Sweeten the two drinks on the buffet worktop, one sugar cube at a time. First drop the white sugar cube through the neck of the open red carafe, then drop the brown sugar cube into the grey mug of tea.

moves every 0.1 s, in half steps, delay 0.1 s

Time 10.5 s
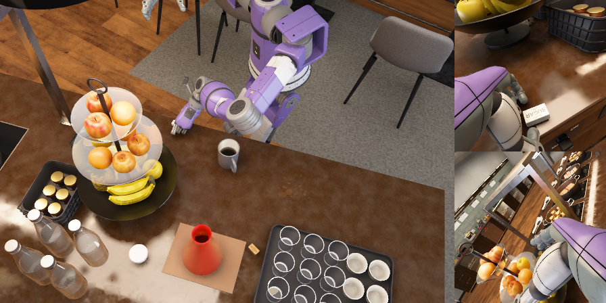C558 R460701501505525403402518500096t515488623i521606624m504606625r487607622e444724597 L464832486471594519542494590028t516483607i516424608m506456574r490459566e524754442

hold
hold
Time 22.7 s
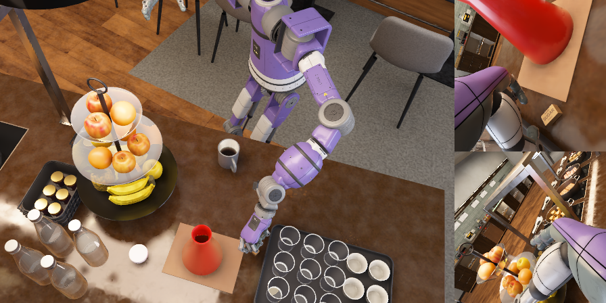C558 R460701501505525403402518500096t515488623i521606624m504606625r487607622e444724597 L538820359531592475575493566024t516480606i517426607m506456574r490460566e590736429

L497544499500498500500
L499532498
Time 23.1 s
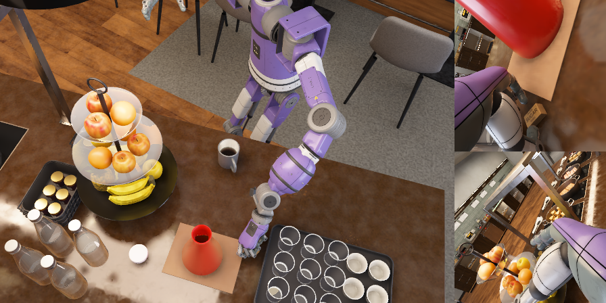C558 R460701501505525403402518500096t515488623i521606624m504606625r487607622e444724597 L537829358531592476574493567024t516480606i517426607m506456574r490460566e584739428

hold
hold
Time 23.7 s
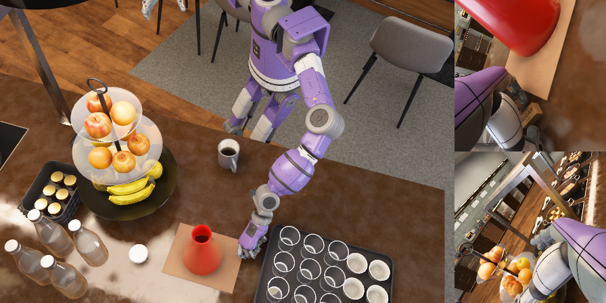C558 R460701501505525403402518500096t515488623i521606624m504606625r487607622e444724597 L537831358531592476574493567023t516480606i517427607m506456574r490460566e583740427

Lt501497500i501505500
Li501505500
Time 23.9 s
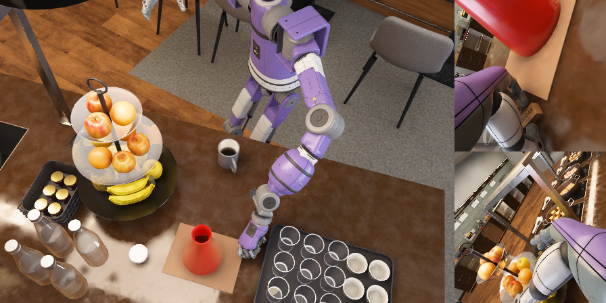C558 R460701501505525403402518500096t515488623i521606624m504606625r487607622e444724597 L537831358531592476574493567019t516477606i517430608m506456574r490460566e583740427

Lt501498500i501505500
Lt500497500i500505500
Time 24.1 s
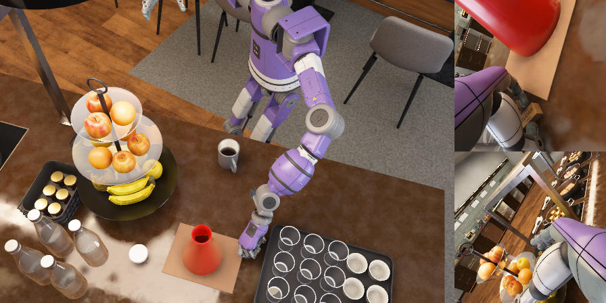C558 R460701501505525403402518500096t515488623i521606624m504606625r487607622e444724597 L537831358531592476574493567015t517475606i518433608m506456574r490460566e583740427

Lt500497500i500505500
Lt500497500i500505500
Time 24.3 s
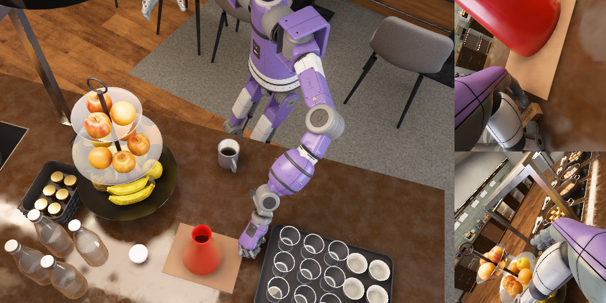C558 R460701501505525403402518500096t515488623i521606624m504606625r487607622e444724597 L537831358531592476574493567012t517474606i518436608m506456574r490460566e583740427

Lt500496500i500505500
Lt500500499i500501500
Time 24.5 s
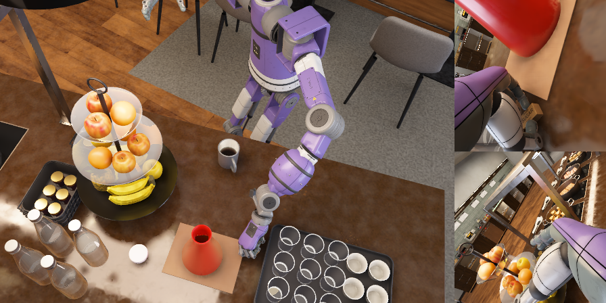C558 R460701501505525403402518500096t515488623i521606624m504606625r487607622e444724597 L537831358531592476574493567009t517472606i518439608m506456574r490460566e583740427

Lt500498499i500503498m500500499r500500499
Lt501495498i501505497m500500497r500500497
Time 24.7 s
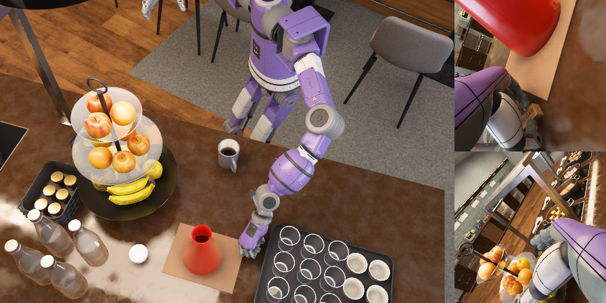C558 R460701501505525403402518500096t515488623i521606624m504606625r487607622e444724597 L537831358531592476574493567009t517471607i518439609m506456574r490460566e583740427

Li501505497
Lt500494498i501507497m500500497r500500497
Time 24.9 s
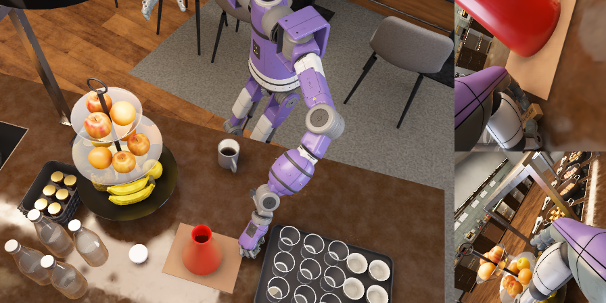C558 R460701501505525403402518500096t515488623i521606624m504606625r487607622e444724597 L537831358531592476574493567008t517471606i518439608m506456573r490460564e583740427

Lm500500497r500500497
Lm500500497
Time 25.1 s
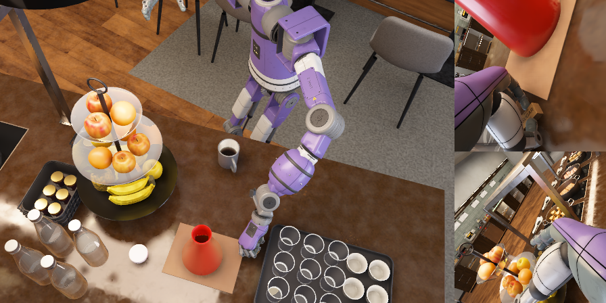C558 R460701501505525403402518500096t515488623i521606624m504606625r487607622e444724597 L537831358531592476574493567007t518470606i518439608m506456571r490460562e583740427

Lm500500497r500500497
hold
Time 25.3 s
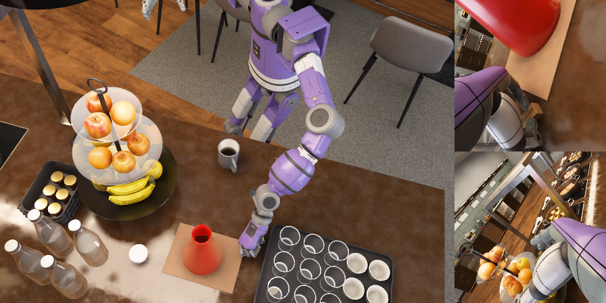C558 R460701501505525403402518500096t515488623i521606624m504606625r487607622e444724597 L537830358531592476574493567007t518470607i518439608m506456569r490459561e583739427

L498494501m500500497r500499497
L496482506
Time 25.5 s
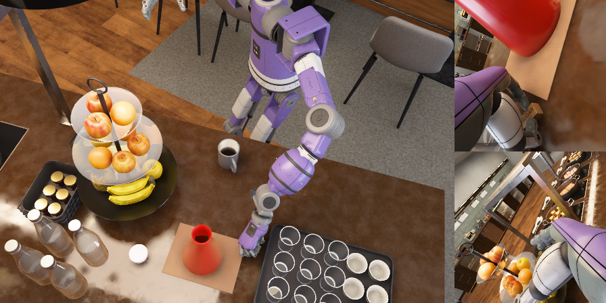C558 R460701501505525403402518500096t515488623i521606624m504606625r487607622e444724597 L537830358531592476574493567007t518469607i518439608m506456567r490459559e583739427

L494464515500502500500m500500497r500499498
L492448526500506500500
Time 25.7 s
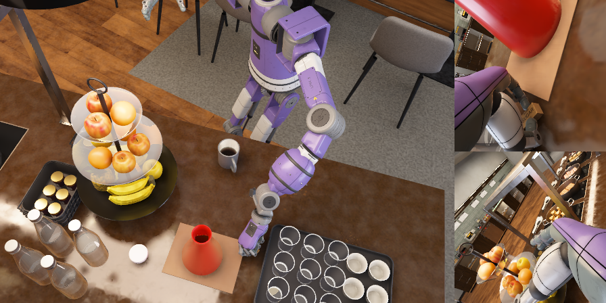C558 R460701501505525403402518500096t515488623i521606624m504606625r487607622e444724597 L537829359531592476574493567007t518469607i518439609m506456566r490459557e584739428

L488434540501514502500
L484426554503526503500m500499499r500498499
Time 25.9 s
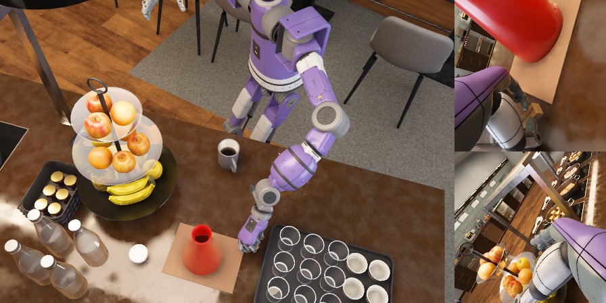C558 R460701501505525403402518500096t515488623i521606624m504606625r487607622e444724597 L536824361531592475575493566007t518469607i518439609m506456564r490458556e589737429

L483424564503534503500
L482424571503536503500
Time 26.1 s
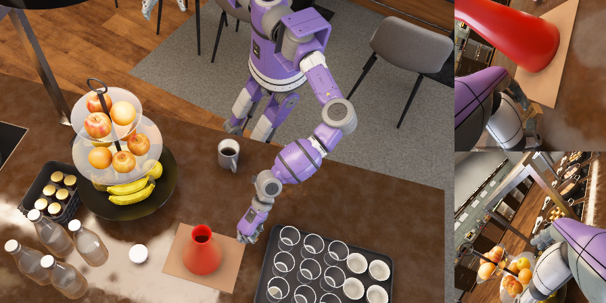C558 R460701501505525403402518500096t515488623i521606624m504606625r487607622e444724597 L534816366528592473580493559007t518469607i518439609m506456564r490458556e596736431

L482428578503536501500
L479430583503536501500
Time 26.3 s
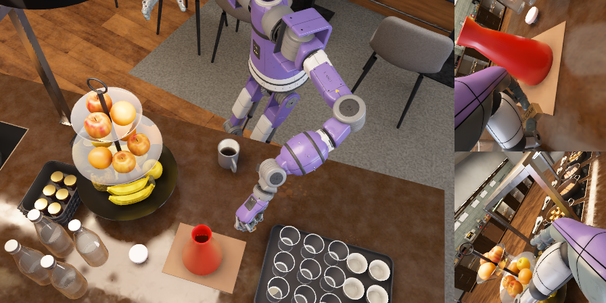C558 R460701501505525403402518500096t515488623i521606624m504606625r487607622e444724597 L532809373523593470587494549008t518469607i518439609m506455563r490456555e603735434

L480436585505534503500
L477440590505534503500
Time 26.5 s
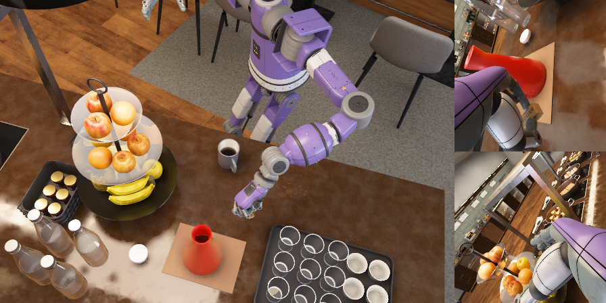C558 R460701501505525403402518500096t515488623i521606624m504606625r487607622e444724597 L530801382518593468593494537008t518469607i518439609m506455563r490456555e608736437

L478446594505536503500e530508522
L478452598505536503500e528510520
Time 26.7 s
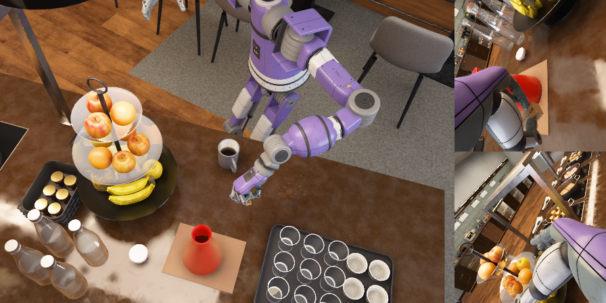C558 R460701501505525403402518500096t515488623i521606624m504606625r487607622e444724597 L528795391514593467596495526008t518469607i518439609m506455563r490456555e612736439

L478460598505536503500
L478468600505536503500
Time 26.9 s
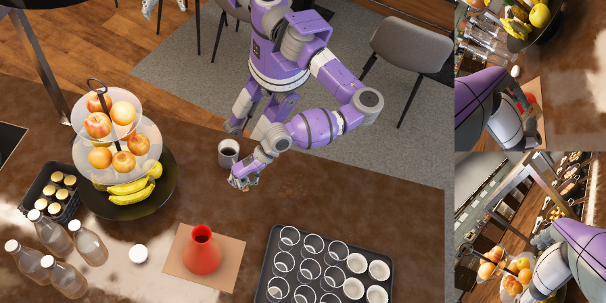C558 R460701501505525403402518500096t515488623i521606624m504606625r487607622e444724597 L525790401508594467599496513008t518469607i518439609m506455563r490456555e615737442

L479478602505538503500
L480488606505538503500
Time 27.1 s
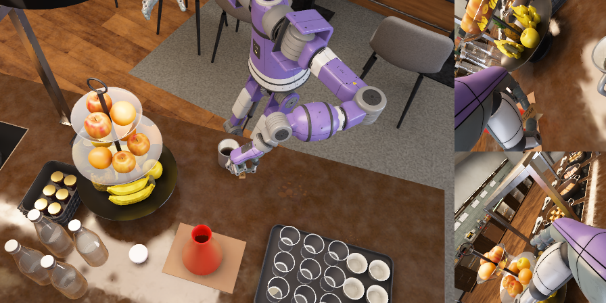C558 R460701501505525403402518500096t515488623i521606624m504606625r487607622e444724598 L523786410503594467600497501008t518469607i518439609m506455563r490456555e617737443

L483502601503538503500
L485516595503538503500e501504504
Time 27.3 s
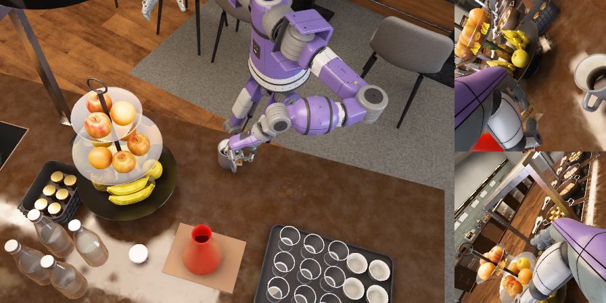C558 R460701501505525403402518500096t515488623i521606624m504606625r487607622e444724598 L521784421498595468599498487008t518469607i518439609m506455563r490456555e618737444

L488528584505536503500e498508501
L491538575505534503500
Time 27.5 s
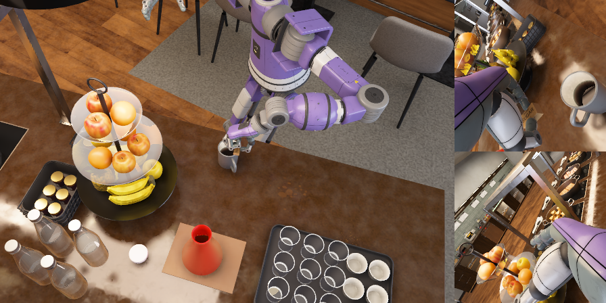C558 R460701501505525403402518500096t515488623i521606624m504606625r487607622e444724597 L519786431493595469596499474008t518469607i518439609m506455563r490456555e619737445

L494540559503528503500
L498540545503522501500
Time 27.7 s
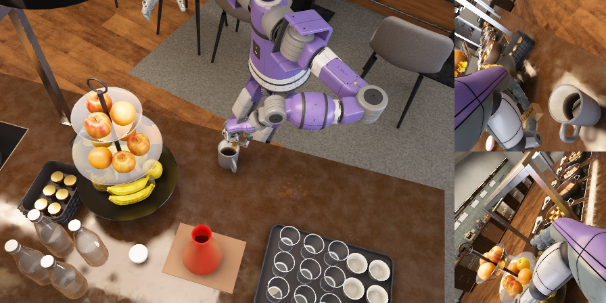C558 R460701501505525403402518500096t515488623i521606624m504606625r487607622e444724597 L518789439488595471593500462008t518469607i518439609m506455563r490456555e619738444

L499526523503514501500
L499512511
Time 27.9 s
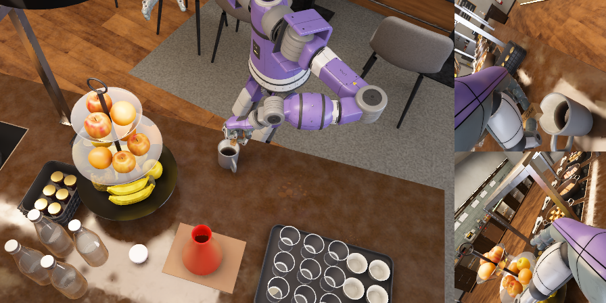C558 R460701501505525403402518500096t515488623i521606624m504606625r487607622e444724597 L518794444486595473589501455008t518469607i518439609m506455563r490456555e618737444

hold
Li502509496
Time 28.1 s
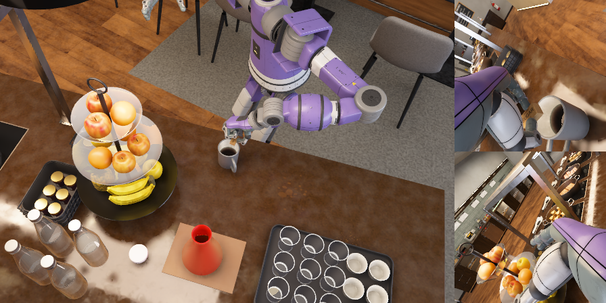C558 R460701501505525403402518500096t515488623i521606624m504606625r487607622e444724597 L518795445484595474588501452008t518469607i518439609m506455563r490456555e618737444

hold
L494508500
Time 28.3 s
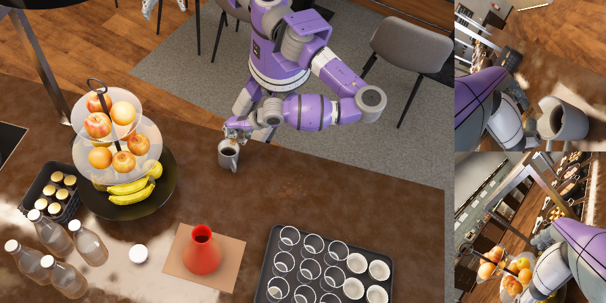C558 R460701501505525403402518500096t515488623i521606624m504606625r487607622e444724597 L518795446484595474588501452008t518469607i518439609m506455563r490456555e618737444

L485520501
L480532503
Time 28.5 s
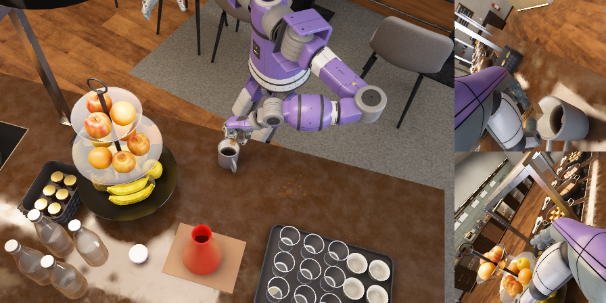C558 R460701501505525403402518500096t515488623i521606624m504606625r487607622e444724597 L517796446484595474588501452007t518469607i518439609m506455563r490456555e618737443

L482540502
L488540502
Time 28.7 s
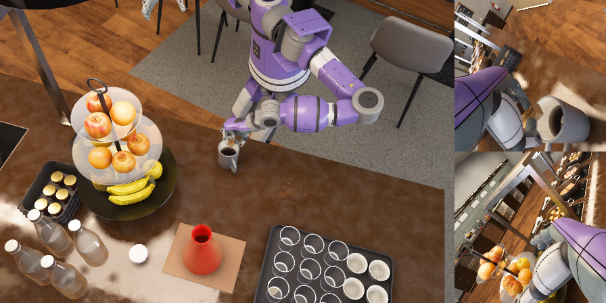C558 R460701501505525403402518500096t515488623i521606624m504606625r487607622e444724597 L515799446484595474588501452007t518469607i519439609m506455563r490456555e615737441

L496532501
L498520501
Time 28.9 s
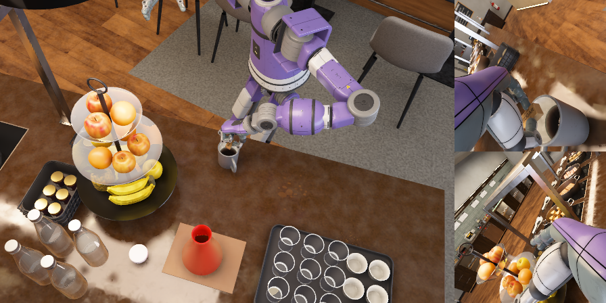C558 R460701501505525403402518500096t515488623i521606624m504606625r487607622e444724597 L514803446485595474588501452007t518469607i519439609m506455563r490456555e612736439

L500510500
hold
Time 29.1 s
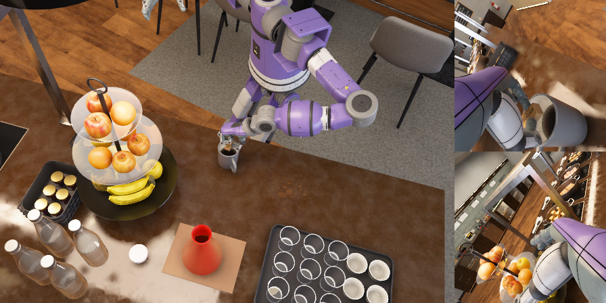C558 R460701501505525403402518500096t515488623i521606624m504606625r487607622e444724597 L514805446484595474588501452007t518469607i519439609m506455563r490456555e611736439

hold
hold
